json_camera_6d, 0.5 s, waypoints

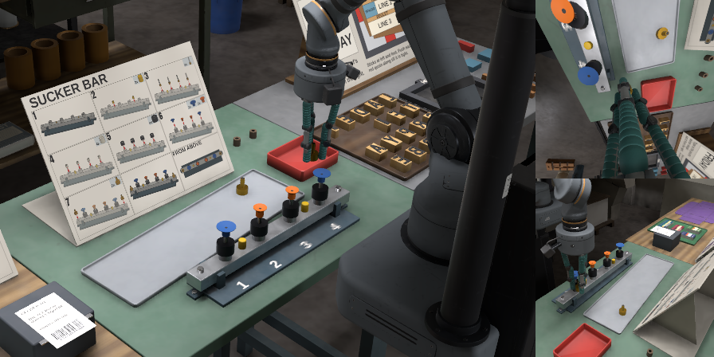R 93 -55 1840, -5 84 54, -99 -13 10, 24. Camera 1046, 5 -85 -53
{"arm": {"position": [0.093, -0.055, 1.840], "rotation": [-0.150, 0.523, -0.839, -0.987, -0.126, 0.098], "gripper": 0.024}}

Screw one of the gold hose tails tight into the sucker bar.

{"arm": {"position": [0.150, -0.028, 1.825], "rotation": [-0.013, 0.527, -0.850, -0.999, -0.048, -0.015], "gripper": 0.015}}
